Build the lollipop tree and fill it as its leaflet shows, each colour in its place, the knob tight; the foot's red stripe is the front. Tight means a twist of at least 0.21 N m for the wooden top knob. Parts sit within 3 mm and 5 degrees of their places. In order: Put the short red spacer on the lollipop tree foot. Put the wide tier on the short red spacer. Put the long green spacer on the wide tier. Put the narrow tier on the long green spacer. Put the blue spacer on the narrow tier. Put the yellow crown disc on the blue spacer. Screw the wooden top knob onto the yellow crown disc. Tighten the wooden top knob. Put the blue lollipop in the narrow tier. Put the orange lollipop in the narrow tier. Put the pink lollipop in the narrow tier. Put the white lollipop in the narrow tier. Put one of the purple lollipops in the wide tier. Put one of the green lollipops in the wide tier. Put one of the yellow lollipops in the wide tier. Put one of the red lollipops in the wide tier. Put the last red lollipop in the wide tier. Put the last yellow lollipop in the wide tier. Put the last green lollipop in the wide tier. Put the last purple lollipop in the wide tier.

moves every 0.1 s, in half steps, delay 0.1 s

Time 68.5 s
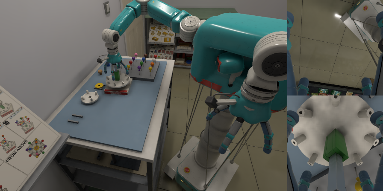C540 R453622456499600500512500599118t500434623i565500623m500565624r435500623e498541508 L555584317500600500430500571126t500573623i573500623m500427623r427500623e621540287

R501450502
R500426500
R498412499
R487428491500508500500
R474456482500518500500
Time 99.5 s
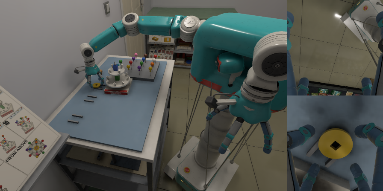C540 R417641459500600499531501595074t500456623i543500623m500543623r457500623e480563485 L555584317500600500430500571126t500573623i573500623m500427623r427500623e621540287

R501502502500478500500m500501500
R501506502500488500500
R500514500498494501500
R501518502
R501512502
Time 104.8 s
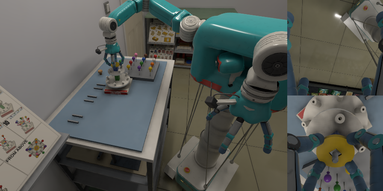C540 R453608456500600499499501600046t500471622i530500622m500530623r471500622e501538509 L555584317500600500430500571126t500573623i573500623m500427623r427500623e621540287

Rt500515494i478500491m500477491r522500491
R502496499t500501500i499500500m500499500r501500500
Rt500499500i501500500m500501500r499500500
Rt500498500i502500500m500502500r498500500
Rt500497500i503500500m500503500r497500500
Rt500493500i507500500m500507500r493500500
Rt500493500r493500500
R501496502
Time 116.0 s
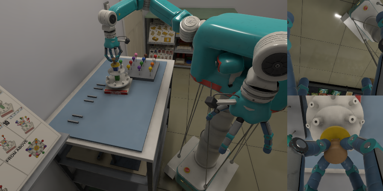C540 R453600457499600499417499445024t500482622i518500622m500519623r482500622e503537510 L555584317500600500430500571126t500573623i573500623m500427623r427500623e621540287

R502496501500590500500
R502496501500606500500
R501496502500606500500
R501496502498606499500
R501496502498608501500
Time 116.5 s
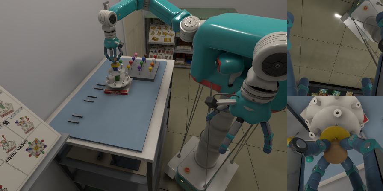C540 R453600456499600500401499515023t500482622i519500622m500519623r482500622e502537510 L555584316500600500430500571126t500573623i573500623m500427623r427500623e621540287

R501496502500608500500
R501496502500606500500
R501496504500606500500
R503496503498608501500
R503496503498608501500
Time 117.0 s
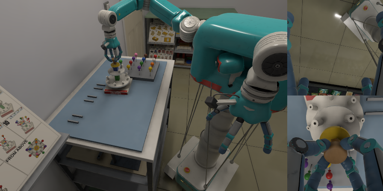C540 R453600456499600499460500592023t500482622i519500622m500519623r482500622e502537510 L555584316500600500430500571126t500573623i573500623m500427623r427500623e621540287

R503496503499606498500
R503496503499606498500
R503496503500608500500
R503496503500608500500
R503496503500606500500
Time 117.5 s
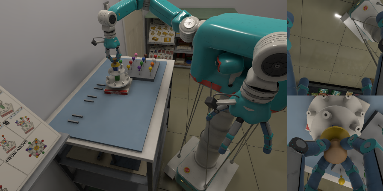C540 R453600456499600499558501582023t500482622i519500622m500519622r482500622e503536510 L555584316500600500430500571126t500573623i573500623m500427623r427500623e621540287

R503494503500606500500
R503494503500606500500
R503494503498608501500
R505494503498608501500e501504504
R505494503500606500500
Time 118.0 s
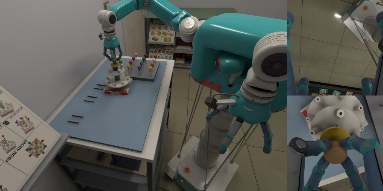C540 R453600456499600499600501495023t500482622i518500622m500519622r482500622e503536510 L555584317500600500430500571126t500573623i573500623m500427623r427500623e621540287

R504494501499608498500
R504494501499608498500
R504494501500608500500
R504494501500606500500
R504494501498606501500
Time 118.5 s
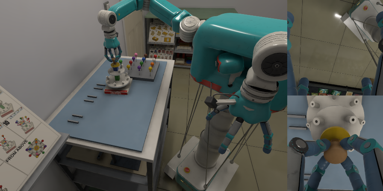C540 R453600457499600500539500408023t500482622i518500622m500519622r482500622e502537510 L555584317500600500430500571126t500573623i573500623m500427623r427500623e621540287

R502494501498606501500
R502494501500600500500
R502494501500562500500
hold
R502494501500504500500
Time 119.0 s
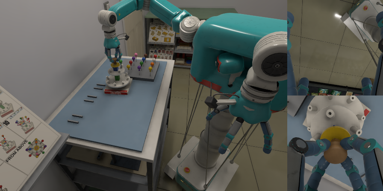C540 R453600457499600499463499407023t500482622i518500622m500519622r482500622e503536510 L555584317500600500430500571126t500573623i573500623m500427623r427500623e621540287

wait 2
Rt500522487i467499477m500467477r533499478
Rt500508496i487500494m500487494r513500494
Rt500499500i501500500m500501500r499500500
R502494501t500498500i502500500m500502500r498500500
Rt500497500i503500500m500502500r498500500
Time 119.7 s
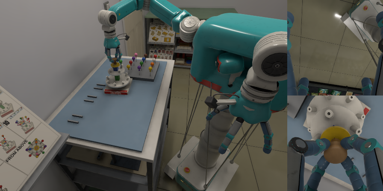C540 R453600457499600499463499407026t500481622i520500623m500521623r480500623e503537510 L555584317500600500430500571126t500573623i573500623m500427623r427500623e621540287

Rt500496500i503500500m500503500r497500500
Rt500493501i507500500m500507500r493500500
Rm500506500
Rm500504500
Rt500498500
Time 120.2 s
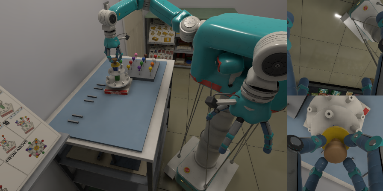C540 R454600457499600499463499407040t500474623i526500623m500527623r474500623e503536510 L555584317500600500430500571126t500573623i573500623m500427623r427500623e621540287

hold
hold
R500498500500492500500
R500498500500454500500
R502496501500414500500
R502496501500396500500
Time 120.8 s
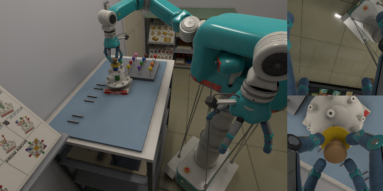C540 R453600457499600499477499403043t500472623i528500623m500528623r472500623e502537510 L555584317500600500430500571126t500573623i573500623m500427623r427500623e621540287

R502496501500392500500
R500496500500392500500
R500496500501392502500
R501498502501392502500
R502496501500392500500
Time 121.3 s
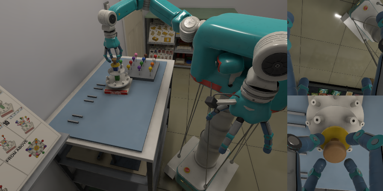C540 R453600456499600499570500429043t500472623i528500623m500528623r472500623e503536510 L555584317500600500430500571126t500573623i573500623m500427623r427500623e621540287

R502496501500392500500
R501498502501392502500
R501496502501392502500
R502496499500392500500
R502496499500392500500
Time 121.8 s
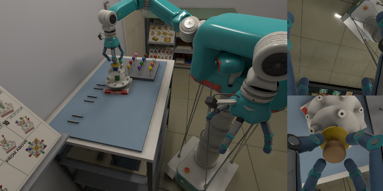C540 R453600457499600499597501524043t500472623i528500623m500528623r472500623e503536510 L555584317500600500430500571126t500573623i573500623m500427623r427500623e621540287

R501496502500392500500
R501496502501392502500
R501496502501392502500
R502496501500392500500
R501498502500392500500
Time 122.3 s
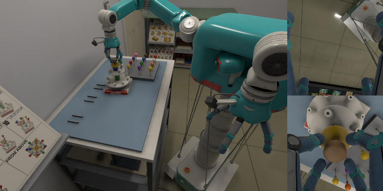C540 R454600457499600499530501595043t500472623i528500623m500528623r472500623e503536510 L555584317500600500430500571126t500573623i573500623m500427623r427500623e621540287

R500498500500392500500
R502496499501390502500
R502496501501392502500
R501496502500392500500
R501496502502392499500
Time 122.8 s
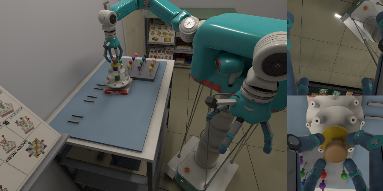C540 R454600457499600499434500575043t500472623i528500623m500528623r472500623e503536510 L555584317500600500430500571126t500573623i573500623m500427623r427500623e621540287

R500496500501392502500
R502496499500392500500
R502496501500392500500
R501498502500392500500
R501498502501400502500
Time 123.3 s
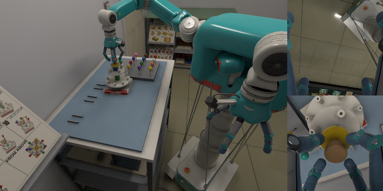C540 R454600457499600499402499482043t500472623i528500623m500528623r472500623e503536510 L555584317500600500430500571126t500573623i573500623m500427623r427500623e621540287

R502498499500436500500
R502496501
hold
hold
R500496500502500499500t500504500i496500500m500496500r505500500
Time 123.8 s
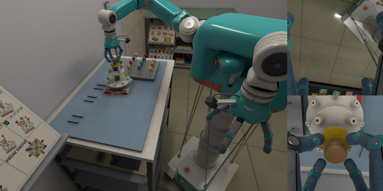C540 R454600457500600499421499438043t500472623i528500623m500528623r472500623e503536510 L555584317500600500430500571126t500573623i573500623m500427623r427500623e621540287

Rt500511500i488500500m500488500r512500500
R498498499t500508497i488500496m500488496r513500496
R500498500500508500500t500502500i498500500m500497500r503500500
R501498502500546500500t500503499i495500498m500495498r505500498
R501496502500586500500t500516493i478500489m500478489r523500488
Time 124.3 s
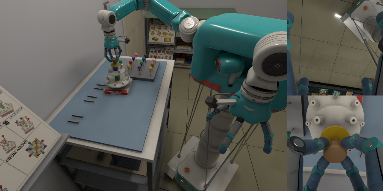C540 R453600456500600500420500440028t500479622i521500622m500520622r480500623e502537510 L555584317500600500430500571126t500573623i573500623m500427623r427500623e621540287

R502496499500604500500t500527484i464500475m500464475r537500474
R502496499500608500500t500530479i460500467m500460467r540500466
R500496500500608500500r539500467
R500496500501608502500i461500468
R500496500501608502500t500528480
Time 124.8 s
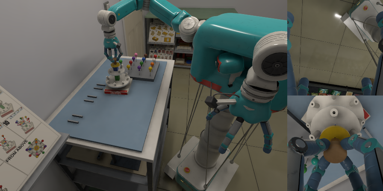C540 R453600457500600500404500528023t500482622i519500622m500518622r482500622e502537510 L555583317500600500430500571126t500573623i573500623m500427623r427500623e621540287

R500496500500610500500
R500496500500610500500
R500496500500608500500
R500496500501608502500
R500496500501608502500
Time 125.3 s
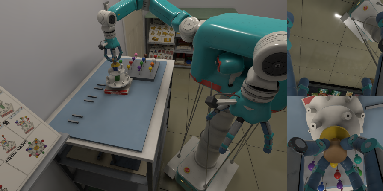C540 R453600456500600500475500597023t500482622i519500622m500518622r482500622e502536509 L555583317500600500430500571126t500573623i573500623m500427623r427500623e621540287

R501496502500608500500
R501496502500610500500
R501496502500610500500
R501494502501608502500
R501494502501608502500
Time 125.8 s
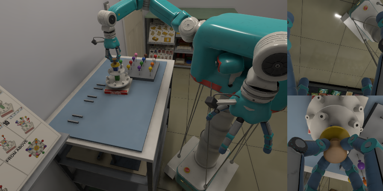C540 R453600456500600500570500571023t500482622i519500622m500518622r482500622e502536509 L555584317500600500430500571126t500573623i573500623m500427623r427500623e621540287

R501494502500608500500
R501494502500608500500
R501494502500610500500
R501494502500610500500
R501494502500608500500
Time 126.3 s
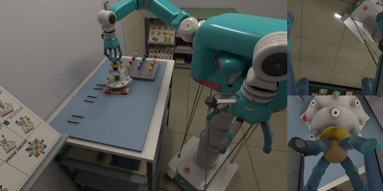C540 R453600456500600499597500476023t500482622i519500622m500518622r482500622e502536509 L555584317500600500430500571126t500573623i573500623m500427623r427500623e621540287

R501494502500608500500
R501494502500608500500
R501494502500608500500
R501494502500610500500
R501494502500608500500
